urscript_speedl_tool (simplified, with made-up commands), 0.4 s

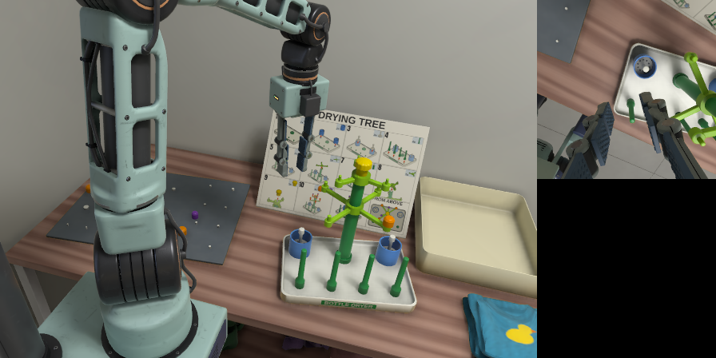R 74 458 725, 1 100 -1, 88 -1 47, 35. Base. Camera 747, 3 57 82, 100 -5 0

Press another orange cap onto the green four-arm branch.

speedl(in_tool([0.132, -0.130, 0.147, 0.00, -0.01, -0.44]), a=5)
rq_move(191)
set_base([0.000, 0.000, 0.000])
